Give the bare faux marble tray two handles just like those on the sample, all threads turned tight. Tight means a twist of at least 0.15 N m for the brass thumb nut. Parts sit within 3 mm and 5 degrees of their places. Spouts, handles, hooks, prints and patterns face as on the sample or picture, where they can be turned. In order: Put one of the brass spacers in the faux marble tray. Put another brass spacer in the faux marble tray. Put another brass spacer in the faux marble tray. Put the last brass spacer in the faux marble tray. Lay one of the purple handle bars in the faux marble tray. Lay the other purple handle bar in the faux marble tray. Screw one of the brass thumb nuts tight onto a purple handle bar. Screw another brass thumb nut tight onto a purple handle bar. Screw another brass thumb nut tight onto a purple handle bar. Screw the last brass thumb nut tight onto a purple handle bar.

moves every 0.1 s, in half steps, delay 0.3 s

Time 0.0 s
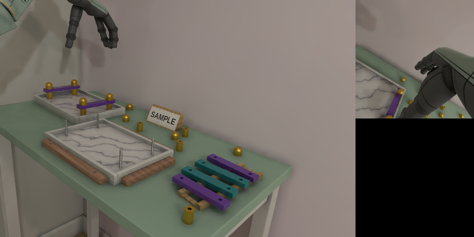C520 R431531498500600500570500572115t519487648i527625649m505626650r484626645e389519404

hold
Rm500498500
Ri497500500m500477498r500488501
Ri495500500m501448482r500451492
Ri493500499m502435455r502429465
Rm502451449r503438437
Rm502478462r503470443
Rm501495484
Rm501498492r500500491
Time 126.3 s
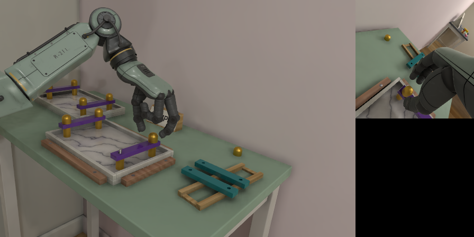C520 R491568423504600499592496462044t519525649i530587650m508587650r487549580e402550380

R597528528503468499500
R599534529503468499500
R597536528503468499500
R593536527503468497500
R587534526503472497500
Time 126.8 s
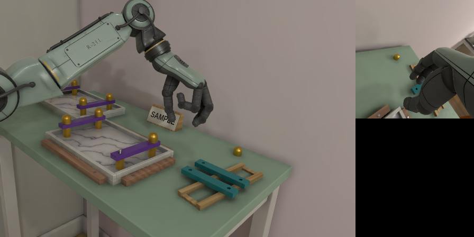C520 R512564429503600500599497485044t519525649i530587650m508587650r487549580e416542383

R580530523503474497500
R567526521503478497500
R560524518503480497500
R554524518503482497500
R539526511503486497500
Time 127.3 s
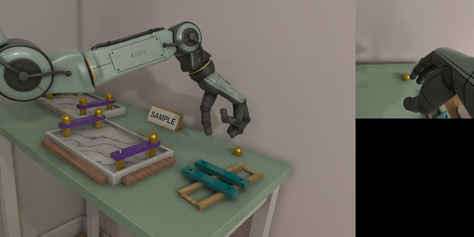C520 R537573437502600502599498513044t519525649i530587650m508587650r487549580e432530385

R521528507503488499500
R508518501
R502506501501498498500
hold
hold
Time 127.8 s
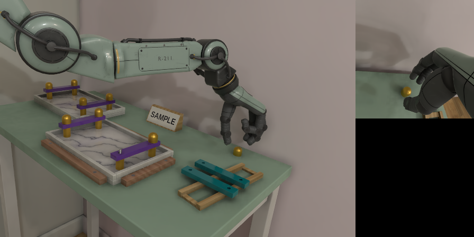C520 R549580441502600503596497529044t519525649i530587650m508587650r487549580e443518387

R500500500
hold
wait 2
R499514502t500503500i500497500m500498500
R499530502t500507500i500494500m500495500
R500534500t500510500i500491500m500492500
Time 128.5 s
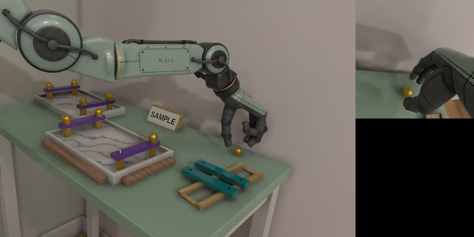C520 R549581441502600504595496530044t519525649i530587650m508587650r487549580e443518387

R501526498t500511500i500489500m500490500
R499512497t500507500i500494500m500489500
Rt500504500i500494500m500495500
Rt500504500i500496500m500495500
Rt500505498i500496499m500499499r500500499
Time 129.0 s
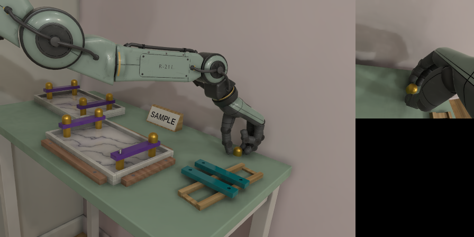C520 R549587441502600504595497530026t519534649i530579650m508580650r487549580e444517387

Rt501511497i499496498m500497498r500500496
Rt501514495i499495497m500496497
Ri499494498m500495498r500500496
R499498502t501514496i499492498m500494498r500500497
R496484498m500493498r500500497
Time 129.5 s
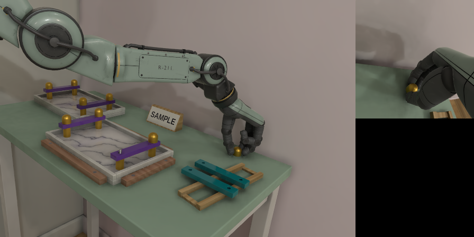C520 R549587440502600504595497530017t519538649i531574650m508574650r487549578e444517387

R491470496r500500497
R481462489500498500500r500501497
R468460483500494500500t502514496r500501497
R461462480500492500500r500501497
R452470476500490500500
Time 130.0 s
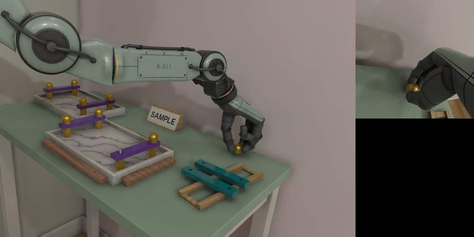C520 R548584440503600504595496530016t519539648i531574650m508574649r487549573e442520386

R441480471499486502500r500501498
R432486465499484502500
R423484461499482502500
R414484457499480502500t501514496r500501499
R412484456499480502500
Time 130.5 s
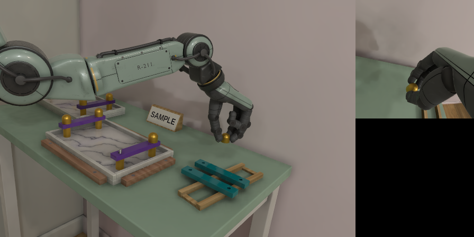C520 R536575434503600504593496537016t520539648i531574650m508574649r487550569e431533379

R412484456499478502500
R413484454500478504500
R413484454500480504500
R412484456499480502500
R412484456499478502500
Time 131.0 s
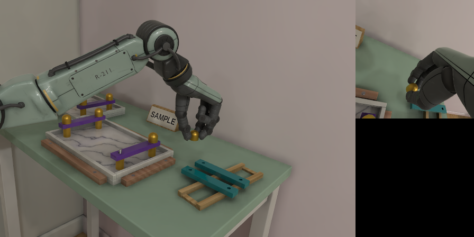C520 R513571423503600504584495554016t520539648i531574650m508574649r487552567e415547369

R412484456498478504500
R415486455498480504500
R420488459499480502500
R434494466499482502500
R457508478498488504500
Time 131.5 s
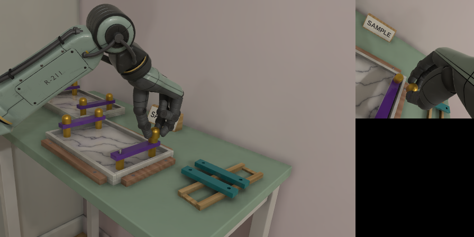C520 R489566410502600505572495569016t520539648i531574650m508574649r487552567e400555360

R480516491500492504500
R495512498
R500502500
hold
hold
